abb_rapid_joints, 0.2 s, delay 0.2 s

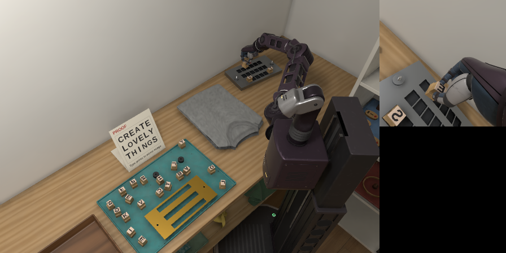R joints 62 119 -99 63 140 -34 -33, 123 -735 95, 0 1 -100, 73 -69 -1, 7, tips 13 25 104, 13 51 105, 6 38 54, -8 35 48, -19 35 44. Torso joints 594. Base. Camera 384 696 1246, 1 -65 -76, -100 -3 1
MoveAbsJ [61.6,119.4,-98.7,63.4,140.1,-34.5,-33.4], vmax, fine, tool0;
g_MoveTo 7.2;
Set_thumb [12.9,24.6,104.0];
Set_index [13.0,51.0,104.9];
Set_middle [5.6,37.8,54.2];
Set_ring [-8.3,35.1,48.5];
Set_little [-18.5,35.0,43.7];
Set_torso [593.8];
Set_base [0.0,0.0,0.0];

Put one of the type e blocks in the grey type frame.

MoveAbsJ [73.0,111.3,-107.7,39.6,139.4,-40.7,-31.5], vmax, fine, tool0;
g_MoveTo 0.0;
Set_thumb [13.6,32.1,102.5];
Set_index [14.1,44.0,102.8];
Set_middle [5.6,37.8,54.0];
Set_ring [-8.4,34.4,49.3];
Set_little [-18.3,35.1,43.6];
Set_torso [592.3];
